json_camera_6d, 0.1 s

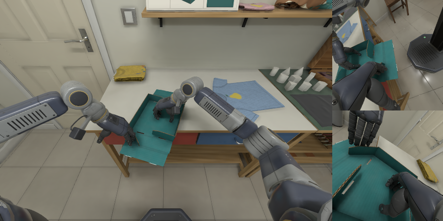R -9 40 650, 3 70 71, -93 -24 28, 52, tips 15 13 124, 21 80 125, 4 81 125, -12 81 122, -27 83 109. L -201 125 518, -31 69 65, -94 -13 -31, 96, tips 15 12 123, 21 -105 124, 3 -106 125, -13 -106 122, -28 -102 103. Base. Head 0 46. Camera 1313, 0 -70 -72
{"right": {"position": [-0.009, 0.040, 0.650], "rotation": [-0.367, 0.672, -0.644, -0.930, -0.242, 0.278], "gripper": 0.052, "thumb": [0.015, 0.013, 0.124], "index": [0.021, 0.080, 0.125], "middle": [0.004, 0.081, 0.125], "ring": [-0.012, 0.081, 0.122], "little": [-0.027, 0.083, 0.109]}, "left": {"position": [-0.201, 0.125, 0.518], "rotation": [0.126, 0.711, -0.692, -0.943, -0.131, -0.305], "gripper": 0.096, "thumb": [0.015, 0.012, 0.123], "index": [0.021, -0.105, 0.124], "middle": [0.003, -0.106, 0.125], "ring": [-0.013, -0.106, 0.122], "little": [-0.028, -0.102, 0.103]}, "base": [0.000, 0.000, 0.000], "head": [-0.001, 0.800]}

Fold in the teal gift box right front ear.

{"right": {"position": [-0.006, 0.049, 0.657], "rotation": [-0.364, 0.670, -0.647, -0.929, -0.214, 0.301], "gripper": 0.052, "thumb": [0.015, 0.013, 0.124], "index": [0.021, 0.078, 0.126], "middle": [0.005, 0.082, 0.126], "ring": [-0.012, 0.081, 0.122], "little": [-0.027, 0.083, 0.109]}, "left": {"position": [-0.178, 0.121, 0.522], "rotation": [0.151, 0.708, -0.690, -0.940, -0.113, -0.321], "gripper": 0.096, "thumb": [0.015, 0.012, 0.123], "index": [0.021, -0.106, 0.124], "middle": [0.004, -0.106, 0.125], "ring": [-0.013, -0.107, 0.122], "little": [-0.028, -0.103, 0.103]}, "base": [0.000, 0.000, 0.000], "head": [-0.001, 0.797]}
